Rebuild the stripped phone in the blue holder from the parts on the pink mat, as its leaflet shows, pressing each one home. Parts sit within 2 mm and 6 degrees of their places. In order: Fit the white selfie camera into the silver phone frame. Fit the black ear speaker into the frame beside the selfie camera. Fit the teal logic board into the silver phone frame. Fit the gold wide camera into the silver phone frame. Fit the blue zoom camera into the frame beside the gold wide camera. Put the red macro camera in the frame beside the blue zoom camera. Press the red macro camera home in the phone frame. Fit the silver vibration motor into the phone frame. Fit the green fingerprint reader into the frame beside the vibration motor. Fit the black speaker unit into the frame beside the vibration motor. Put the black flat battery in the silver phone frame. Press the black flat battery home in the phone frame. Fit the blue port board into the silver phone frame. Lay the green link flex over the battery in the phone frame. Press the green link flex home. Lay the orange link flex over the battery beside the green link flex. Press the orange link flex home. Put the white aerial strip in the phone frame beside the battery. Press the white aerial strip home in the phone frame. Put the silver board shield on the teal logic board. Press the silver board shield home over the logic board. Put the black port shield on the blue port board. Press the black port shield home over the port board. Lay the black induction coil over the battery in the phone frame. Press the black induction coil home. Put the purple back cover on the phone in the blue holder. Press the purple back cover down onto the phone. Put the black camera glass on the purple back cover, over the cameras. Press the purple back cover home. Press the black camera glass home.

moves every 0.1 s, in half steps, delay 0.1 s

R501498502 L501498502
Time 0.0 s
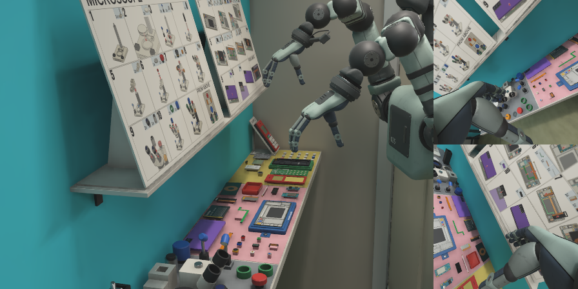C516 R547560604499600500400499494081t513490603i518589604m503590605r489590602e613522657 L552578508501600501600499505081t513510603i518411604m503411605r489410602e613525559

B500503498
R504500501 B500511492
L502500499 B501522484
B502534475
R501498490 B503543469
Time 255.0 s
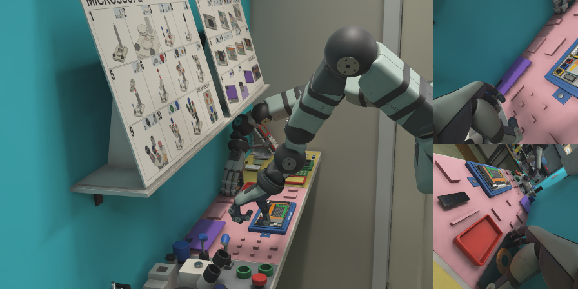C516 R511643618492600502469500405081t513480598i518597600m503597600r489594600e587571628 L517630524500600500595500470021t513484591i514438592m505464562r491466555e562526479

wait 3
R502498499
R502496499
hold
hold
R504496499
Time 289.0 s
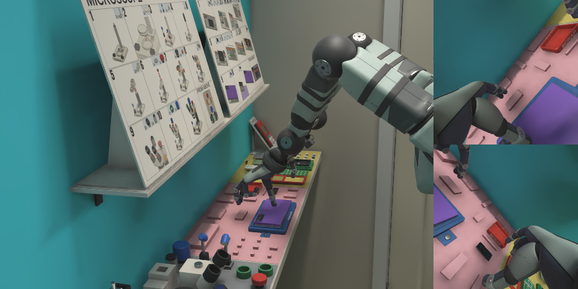C516 R543631612496600501405496531040t513503600i513574599m505537562r492534556e608543642 L524632565501600500595499468081t513507604i520414605m506413605r491467555e563530512

R496514493t501510493i501491495 L497468410500508500500e494470411
R496518493500502500500t501510497i501490498 L495470401500508500500e496472399
R496520493i501495500 L494472398500508500500e503478395
R496522493500502500500i501495500 L493474394500508500500e511484389
R496522493502502501500i501496500 L493476394498508499500e516492386
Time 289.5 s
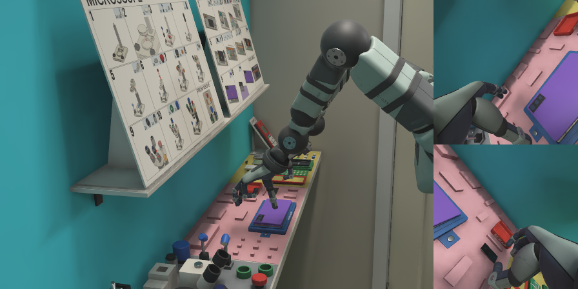C516 R541635611496600501405496532021t514516591i514562592m505537562r492534556e605545641 L522625543501600501593500462081t513507604i520414605m506413605r491467555e563523492

R495520495502502501500i500497500 L494478396498508499500
R497518497500502500500t500501500 L494480396500508500500
R499516498t500499500i500499500 L495484407500506500500
R501514498500502500500t500504499i501495498m500500499r500500499 L497488422500506500500
R501512498t500501500i500500499m500499500r500500499 L499494439
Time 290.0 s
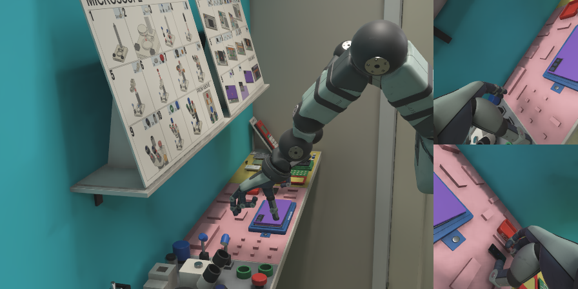C516 R540641610496600501406496533017t514518591i514558592m505537562r492534556e601549638 L520619514500600500589500455081t513507604i520414605m506413605r491467555e572524457

R500508500t500502500i500501500m500500501r500500501 L499498458498504499500
R502506501m500500501r500500501 L500500477
R502508501 L500500492
R502506501
L502498501
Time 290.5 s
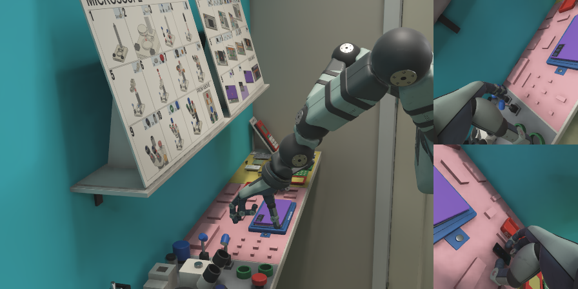C516 R540643609496600501406496534014t514521591i514558591m505537563r492534556e600550638 L519619507501600500588499453081t513507604i520414605m506413605r491467555e575525452

hold
hold
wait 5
Rt500504500i500497500
Rt500505500i500495500
hold
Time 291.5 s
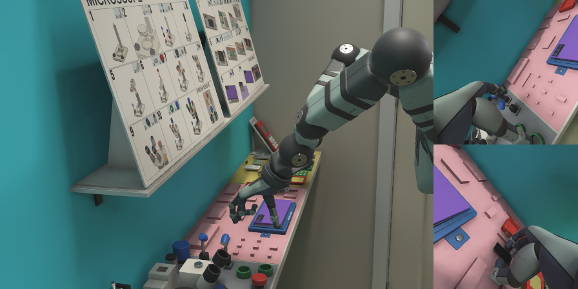C516 R540643609496600501406496534012t514522591i514557591m505537563r492534556e599551638 L519619507501600500588499453081t513507604i520414605m506413605r491467555e575525452

Ri500495500
Ri501495500
Rt500501500i500495500
Rt500499500i500499500
R504500501t500501499i500498499m500500499r500500499
Rt501503498i501497498m500500497r500500497
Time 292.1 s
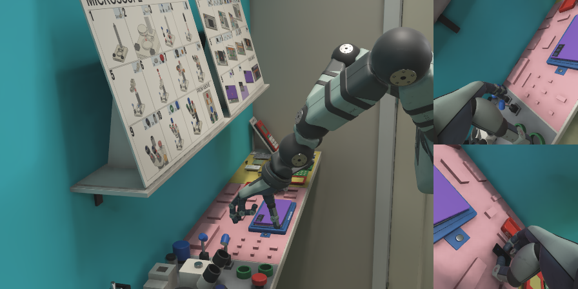C516 R540643610496600501406496534006t514525591i515551592m505536562r492534556e600551638 L519619507501600500588499453081t513507604i520414605m506413605r491467555e575525452

hold
Rt501504498i501495498m500500497
Rt501505498m500500497r500500498
Rt500505498r500500498
Rm500500497r500500498
